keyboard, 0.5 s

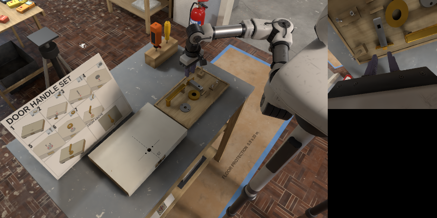R 127 862 854, 0 100 1, -74 0 -67, 28. Base. Camera 926, 0 81 59, 100 0 0

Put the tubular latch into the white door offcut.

> a6 f24 s8 q1
